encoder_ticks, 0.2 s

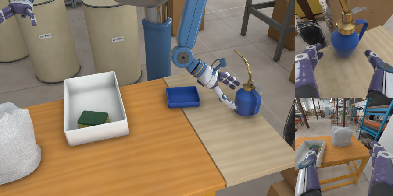R joints 151 44 121 117 -39 -98, 630 -234 1125, 84 51 -18, 53 -84 9, 126, tips 0 -75 146, 12 74 147, -12 74 147. L joints 123 34 95 87 67 61, 458 587 921, -21 78 -59, 97 26 -1, 108, tips 0 63 146, 12 -62 147, -12 -62 147. Torso joints 754. Camera 1258 711 1537, -67 -40 -63, -48 88 -5
3762,2554,3429,3382,1608,935,126,0,-75,146,12,74,147,-12,74,147,3445,2430,3127,3034,2810,2746,108,0,63,146,12,-62,147,-12,-62,147,754

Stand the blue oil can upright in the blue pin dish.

3761,2554,3428,3380,1609,937,126,0,-75,146,12,74,147,-12,74,147,3442,2480,3109,2988,2812,2731,99,0,59,146,12,-58,147,-12,-58,147,754
